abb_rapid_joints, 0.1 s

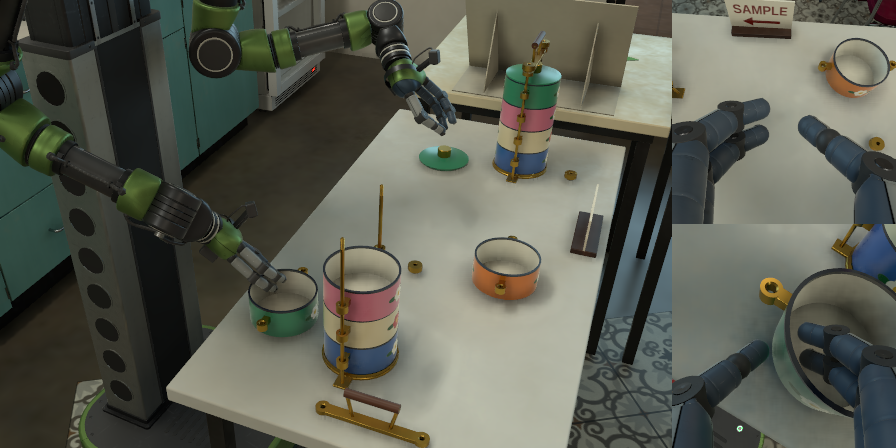R joints -14 -38 103 51 -54 18, 287 -87 45, 69 25 -68, 56 -77 29, 22, tips 0 -20 145, 12 19 147, -12 19 147. L joints 34 -17 119 57 -91 45, 460 299 216, 71 0 -71, 0 -100 0, 22, tips 0 20 146, 12 -19 146, -12 -19 147. Torso joints 712. Base. Camera 845 -969 842, -37 75 -55, 90 44 0
T_ROB_R: MoveAbsJ [-14.2,-37.7,103.1,51.0,-53.7,18.2], vmax, fine, tool0;
T_ROB_R: g_MoveTo 22.2;
T_ROB_R: Set_thumb [0.0,-20.3,145.1];
T_ROB_R: Set_index [11.5,19.0,146.6];
T_ROB_R: Set_middle [-11.5,19.0,146.6];
T_ROB_L: MoveAbsJ [34.0,-17.3,118.5,56.7,-91.1,45.5], vmax, fine, tool0;
T_ROB_L: g_MoveTo 21.5;
T_ROB_L: Set_thumb [0.0,19.7,145.5];
T_ROB_L: Set_index [11.5,-19.1,146.4];
T_ROB_L: Set_middle [-11.5,-18.7,146.6];
Set_torso [712.3];
Set_base [0.0,0.0,0.0];

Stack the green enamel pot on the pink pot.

T_ROB_R: MoveAbsJ [-14.3,-37.7,103.2,50.9,-53.7,18.4], vmax, fine, tool0;
T_ROB_R: g_MoveTo 15.4;
T_ROB_R: Set_thumb [0.0,-16.8,145.1];
T_ROB_R: Set_index [11.5,14.5,146.6];
T_ROB_R: Set_middle [-11.5,14.5,146.6];
T_ROB_L: g_MoveTo 21.6;
T_ROB_L: Set_thumb [0.0,19.9,145.1];
T_ROB_L: Set_index [11.5,-19.2,146.1];
T_ROB_L: Set_middle [-11.5,-19.0,146.2];
